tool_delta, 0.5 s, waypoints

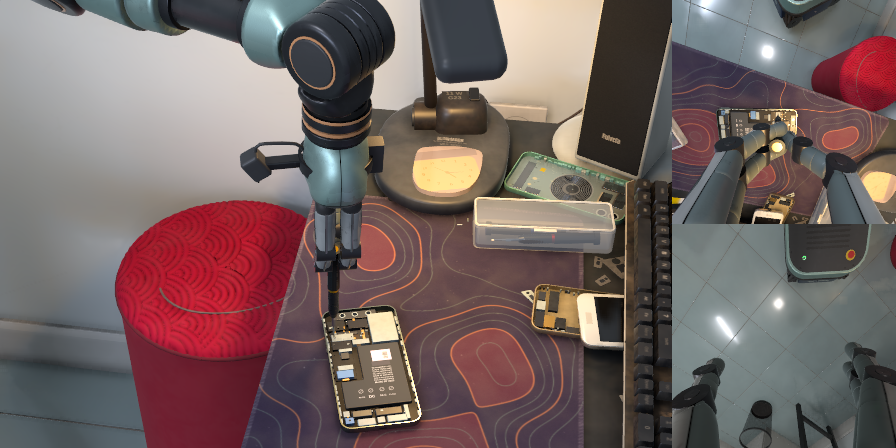R -697 761 355, 0 100 0, 81 0 58, 126, tips 0 -75 146, 12 74 147, -12 74 147. L -13 706 794, -4 100 4, -11 -5 99, 0, tips 0 5 145, 12 -5 146, -12 -4 146. Camera 826, -1 65 76, 100 1 0

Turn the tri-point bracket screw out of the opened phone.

R500500500500500500500 L504499502502503429500t500494497i500504498m500503499
